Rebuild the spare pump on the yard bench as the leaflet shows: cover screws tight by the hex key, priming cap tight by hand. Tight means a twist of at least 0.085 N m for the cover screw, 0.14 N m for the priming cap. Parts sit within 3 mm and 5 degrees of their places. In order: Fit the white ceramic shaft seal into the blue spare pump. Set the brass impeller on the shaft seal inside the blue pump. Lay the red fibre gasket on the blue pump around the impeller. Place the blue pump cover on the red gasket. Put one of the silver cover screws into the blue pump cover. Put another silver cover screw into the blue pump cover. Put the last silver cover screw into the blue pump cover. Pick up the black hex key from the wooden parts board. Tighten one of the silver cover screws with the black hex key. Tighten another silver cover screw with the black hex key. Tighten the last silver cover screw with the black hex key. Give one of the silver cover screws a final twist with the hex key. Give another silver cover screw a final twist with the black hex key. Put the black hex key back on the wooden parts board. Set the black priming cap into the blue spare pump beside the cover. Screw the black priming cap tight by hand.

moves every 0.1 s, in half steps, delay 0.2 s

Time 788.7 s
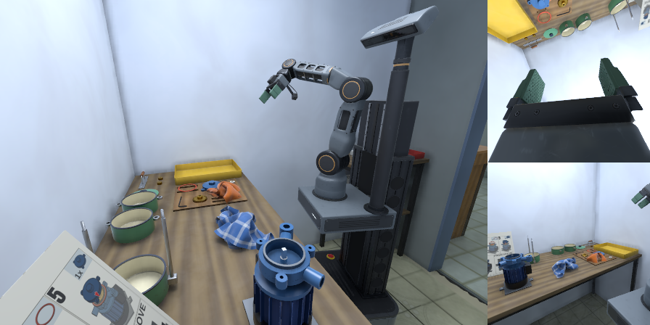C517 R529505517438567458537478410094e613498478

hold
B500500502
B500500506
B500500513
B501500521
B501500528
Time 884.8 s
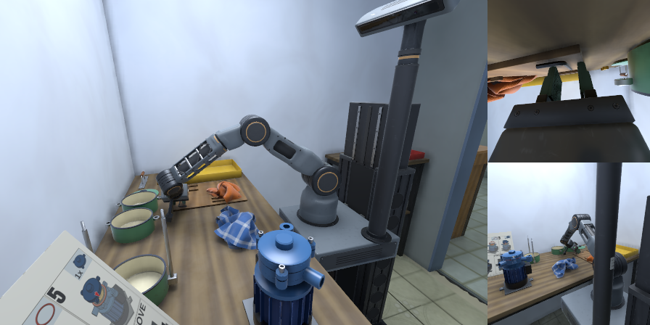C517 R431604460489570570401500485030e509528434

hold
hold
hold
hold
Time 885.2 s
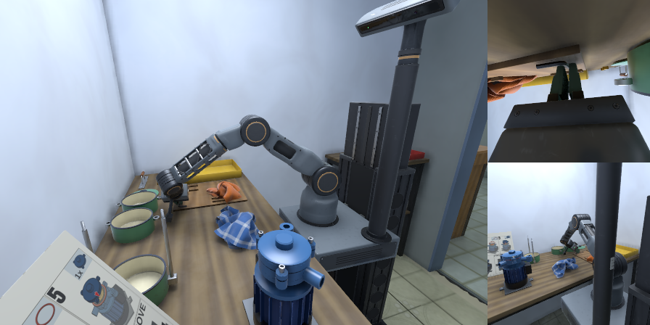C517 R431604460489570570401500485005e509528434

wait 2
R498496501
R498488501
R498480501
R500480500
R500488500
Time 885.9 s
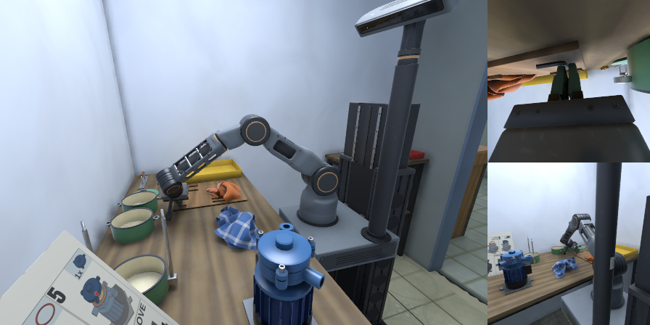C517 R430602460489571570401500485005e509527434

hold
hold
hold
R504478495493500500500
R510456485485500498500
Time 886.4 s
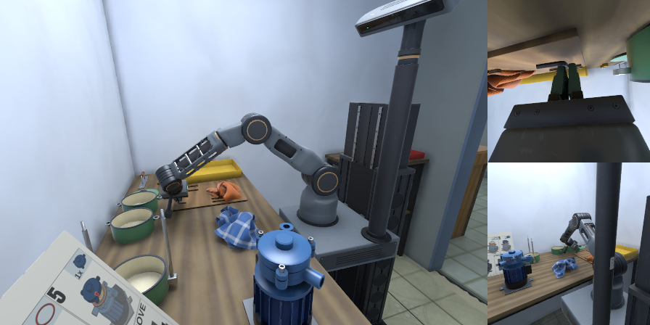C517 R430601460489571570401500485005e510527434

R523440465479498496500
R534438447474498495500
R546438433469498495500
R552442423466498494500
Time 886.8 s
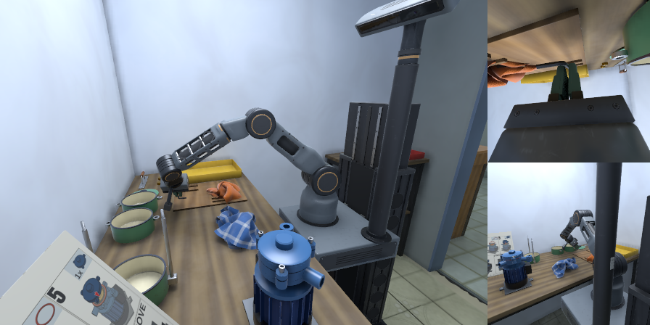C517 R434591455490578561401500484005e517519434

R557448417465498493500
R558452414464498491500
R558454414465498493500
R559454411465498493500
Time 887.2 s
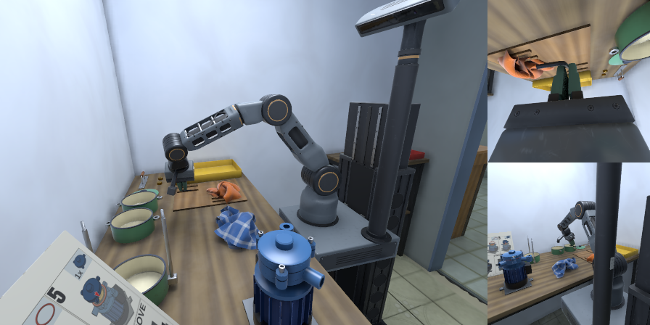C517 R445579438492591540401499483005e529509433

R561458410465498493500
R562458409464498491500
R562460409466496490500
R561462408467496492500
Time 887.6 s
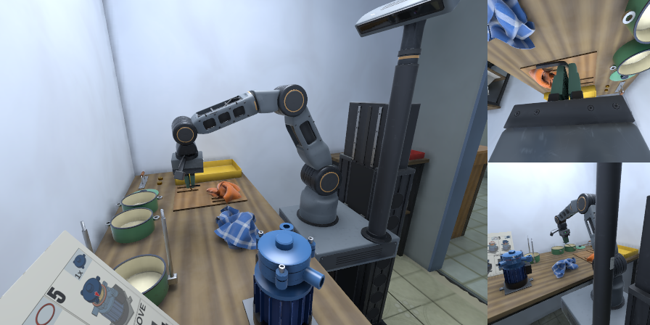C517 R458570419496599516402499481005e540503433

R561464408465498493500
R562464409464498491500
R562464409466498490500
R563464407466498490500
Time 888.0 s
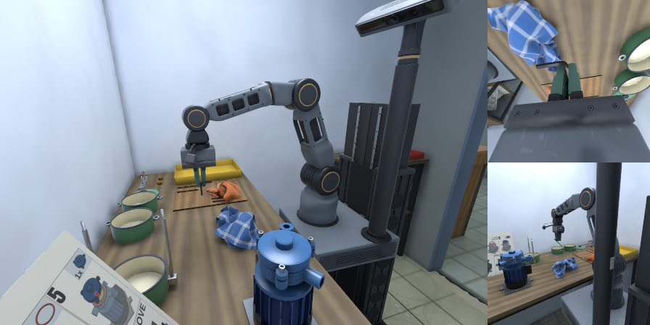C517 R471562400501600491402499479005e549500433

R565464405466498490500
R564466408464498491500
R563468407464498491500
R565470405466496490500
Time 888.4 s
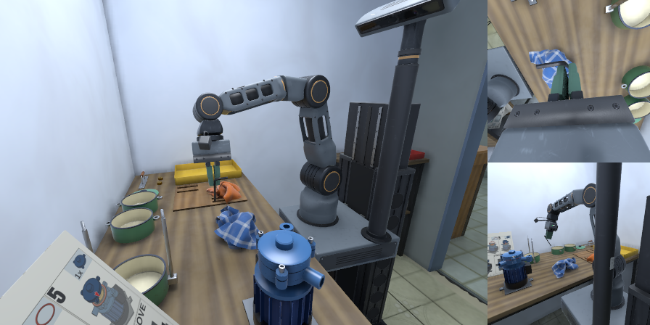C517 R484554380508594467403500477005e556498434

R563472407467496492500
R562474409467498492500
R559478419469498491500
R550486428473498490500
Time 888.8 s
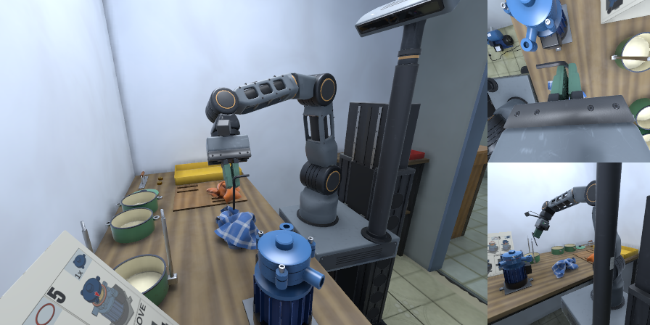C517 R497548360514583445403499475005e560498434

R535502449483498494500
R521514469489500497500
R509514488495500499500
R501506497497500499500
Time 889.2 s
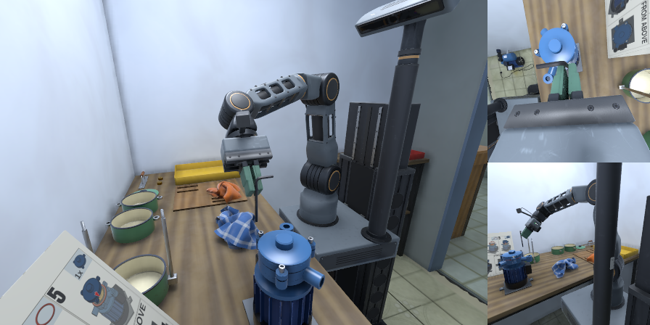C517 R507546346518572433404500474005e561498433

hold
R500500500
hold
hold
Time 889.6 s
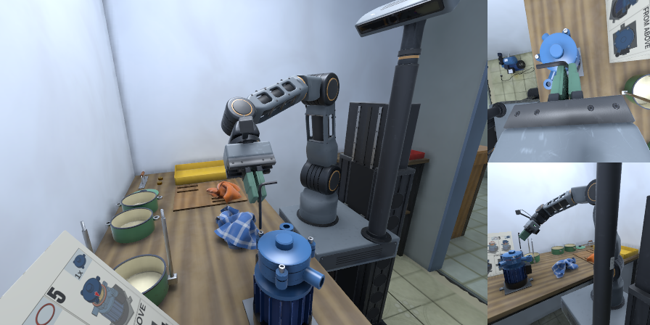C517 R507547345518571432403500474005e561498433

hold
R503506501
R503512501
R502512499
R499508498
R500508500
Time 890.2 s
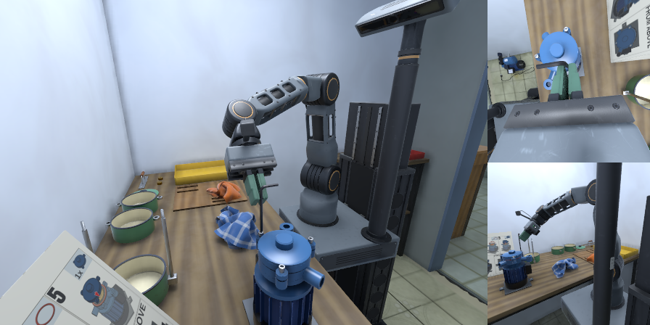C517 R508549345518571432403500474005e561498433

R500508500
hold
R500508500
hold
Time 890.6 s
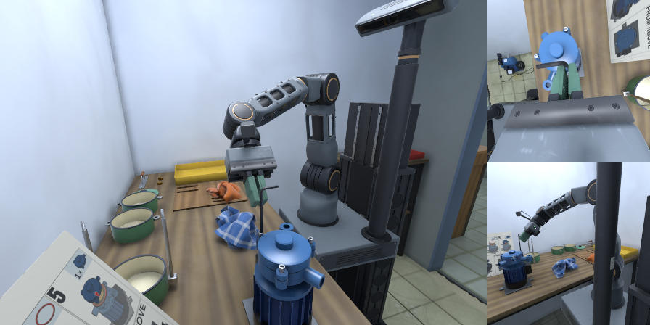C517 R508549345518570431403499474005e561498433

hold
R500502500
R500496500
R498496501
hold
R497500502
R498504501
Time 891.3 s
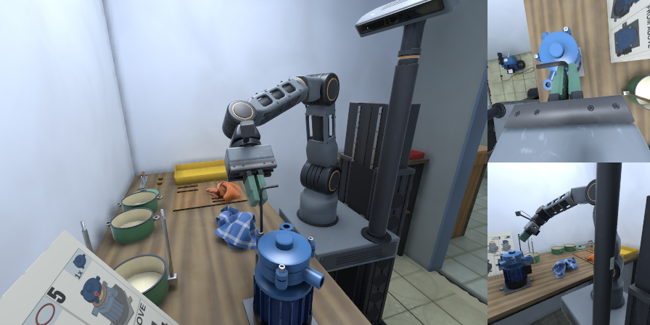C517 R507549345518571432403500474005e561498433

R500506500
R500508500
hold
hold
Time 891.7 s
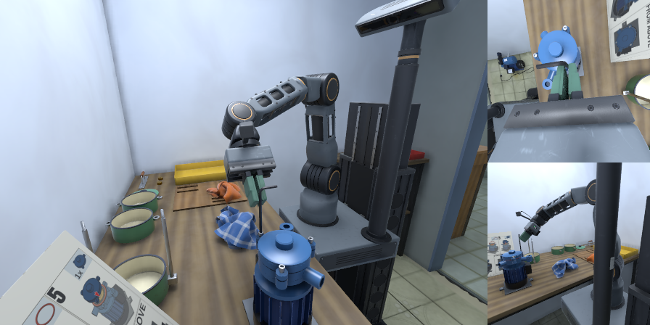C517 R507550345518570431403500474005e561498433

R500506500
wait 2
R500500500
R500494500503496501500
R500492500503486501500
R497496499500476500500
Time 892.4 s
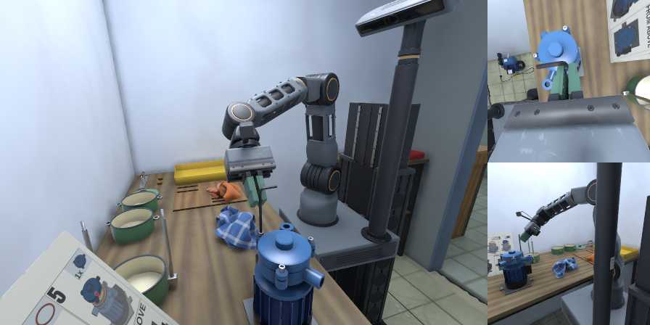C517 R507549346519570431404500474005e561498433

R497504499499482498500
R500506500
R501506502
R500508500
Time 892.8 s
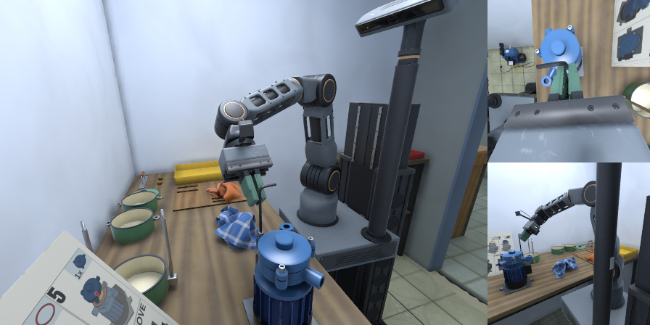C517 R507549345527571435407500462005e557499431

hold
R500506500
hold
hold
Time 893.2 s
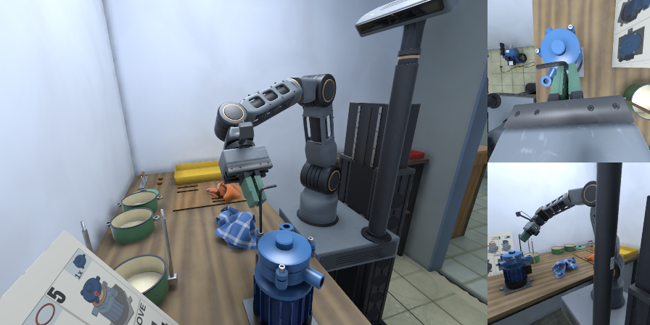C517 R507550346527570434407500462005e557498431

R500500500
R500494500503502501500
R500492500501514502500
R503496501500526500500
R505500501500532500500
R503500501500530500500
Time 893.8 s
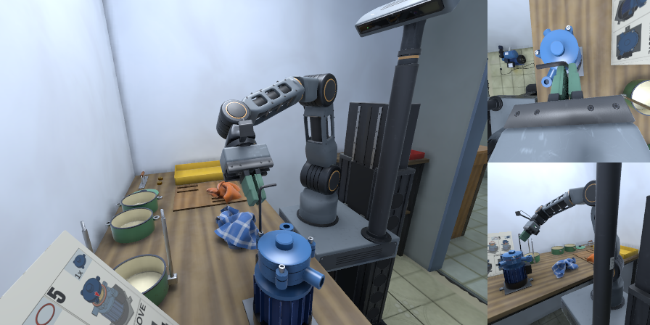C517 R507549346520571432404500471005e560498433

R501502502500518500500
R500504500
R500508500
R500508500
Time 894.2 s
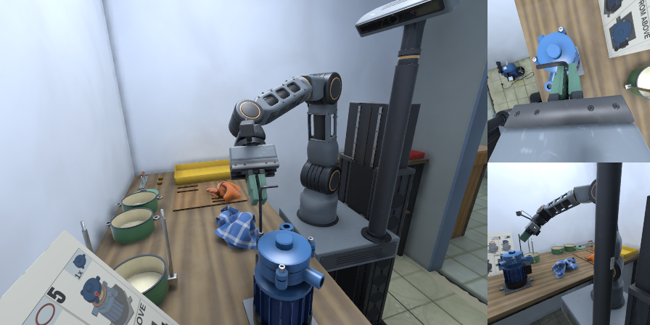C517 R508549346510571430401500485005e564497435

hold
R500506500
hold
hold
R500500500
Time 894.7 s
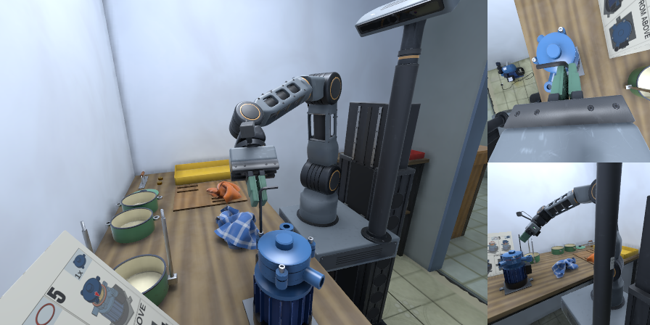C517 R508550346510570430401500485005e564497435

R500494500502504499500
R502492499500514500500
R504494500500526500500
R504498500500534500500
R503500501501536502500
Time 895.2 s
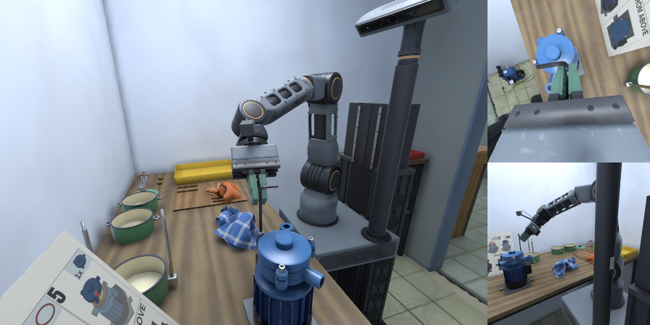C517 R508549346503571429400500495005e566497437

R504502502501534502500
R504500500500530500500
R502502499500518500500
R500506500
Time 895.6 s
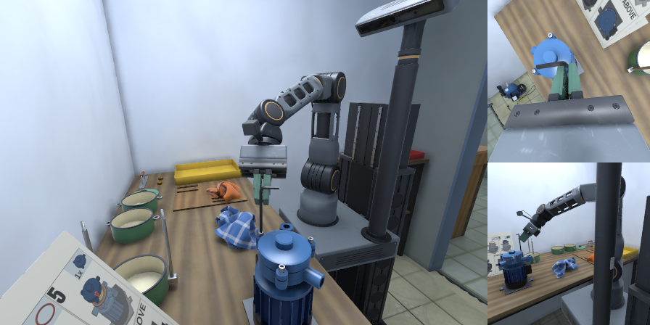C517 R509549346484571431402500522005e571496442

R500508500500502500500
R500508500
hold
hold
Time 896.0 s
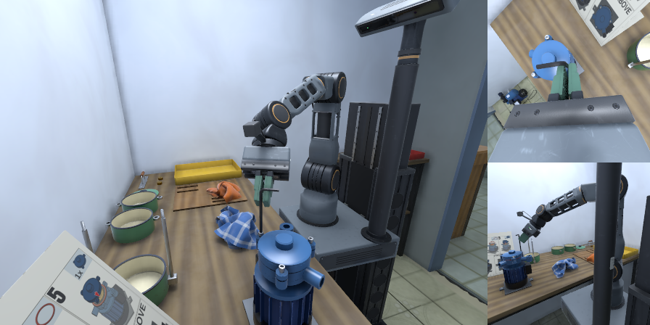C517 R509550346483570431403500524005e571496442

hold
R501502502
R501504502
hold
R500506500
hold
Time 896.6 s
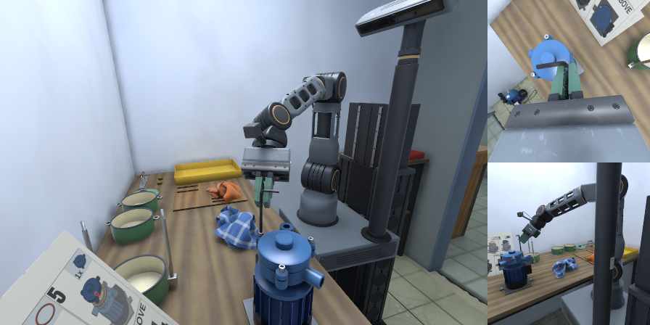C517 R509550346483570431403500524005e571496442

hold
R503504498507500508500
R507502496512500516519
R507502496508500514500
R503502498
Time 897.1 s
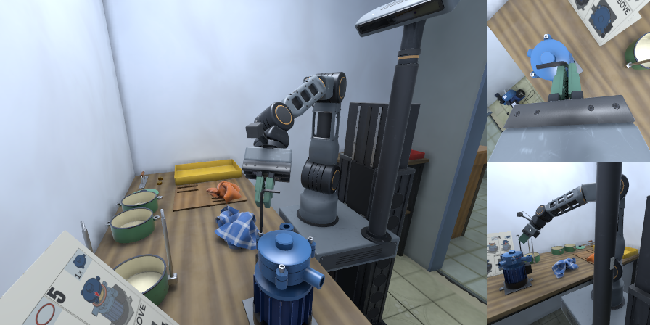C517 R510550345478572434403493524005e572496442

hold
hold
hold
R500498500502496499500
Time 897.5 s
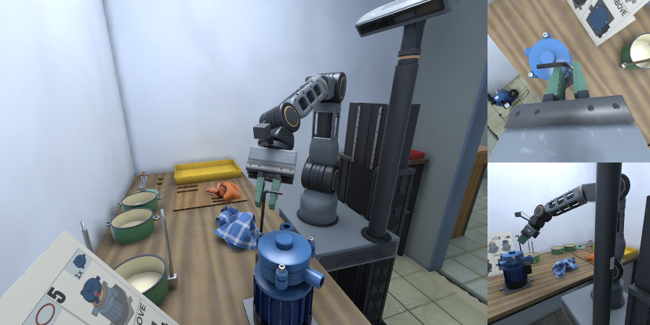C517 R510551345477572434403491524024e572496443

R498500501508486498500
R497502502517474497500
R497502502521468497500
R497502502522466498500
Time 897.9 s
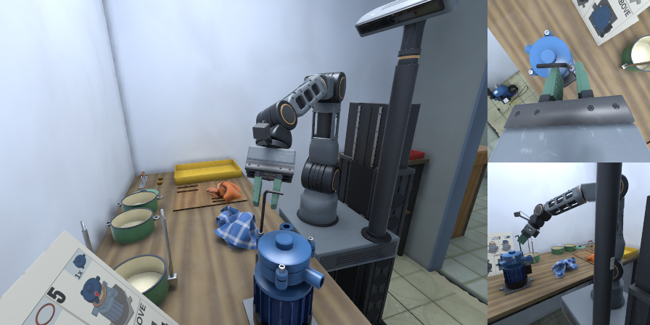C517 R510551345484576437401491513024e570496440

R495502503521466499500
R494502501521466499500
R496502500520468502500
R496502500521468504500
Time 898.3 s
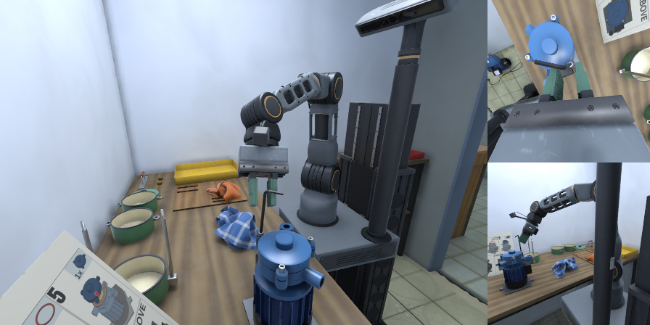C517 R509551346500586448401492487024e564497434

R497502502521468504500
R494504501521468504500
R493502500519466505500
R495502499517466506500
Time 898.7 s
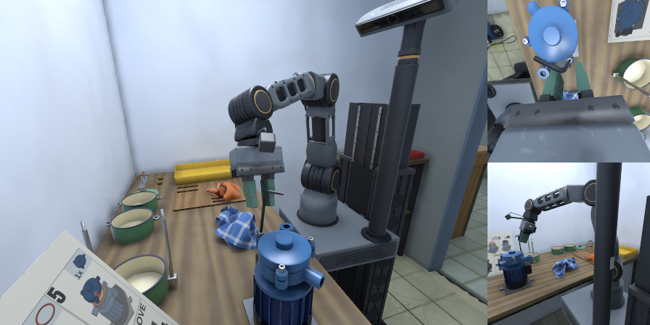C517 R508551346508593463408493462024e559499428

R498500497519466508500
R499500494517468509500
R499500491517468509500
R502500492517466509500
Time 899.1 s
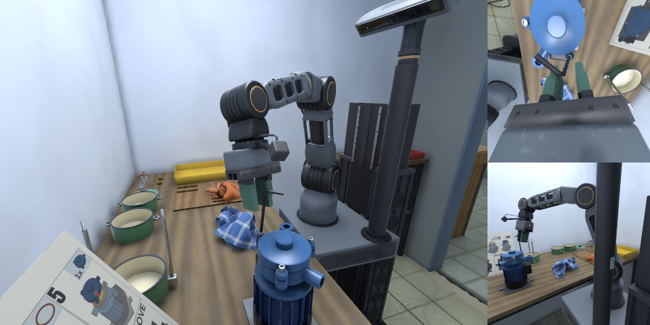C517 R507551345510597479421495439024e555501421

R506500490516466511500
R508502490514466512500
R509504492514466512500
R508504493513466513500
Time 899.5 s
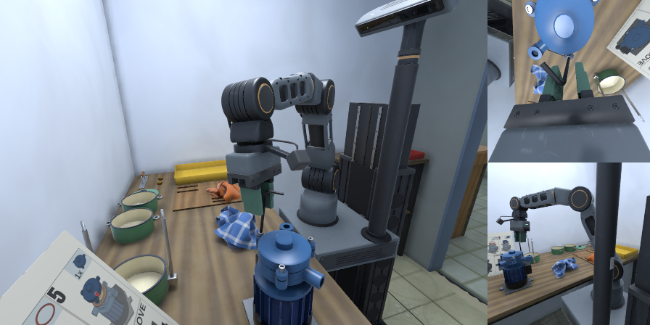C517 R508551343506600493439498421024e553503416

R506504494512466512500
R505504497510466513500
R502506499511464514500
R500504500508468514500
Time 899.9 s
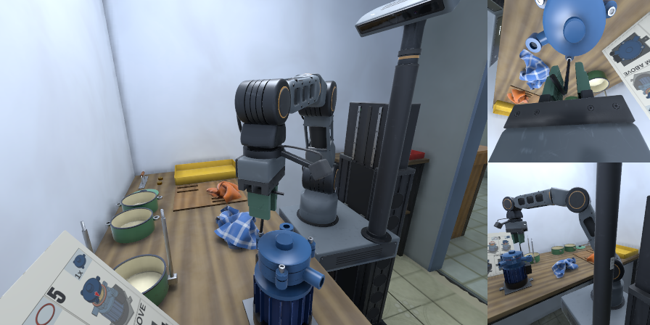C517 R509552342497600503461501408024e554504413

R500502500505480509500
hold
hold
R498500501500500500491
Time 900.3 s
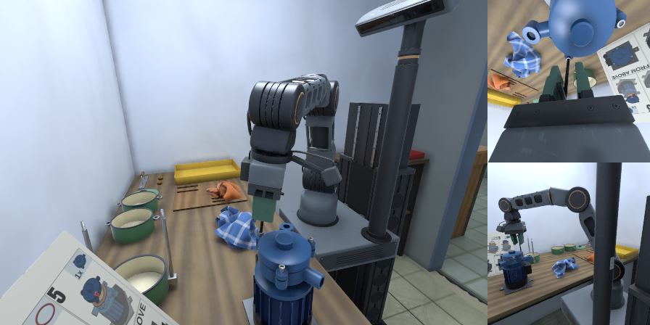C517 R509553342490599506476504403024e555504413

hold
R500500500
hold
R500500500500500500491
hold
R500500500500500500496
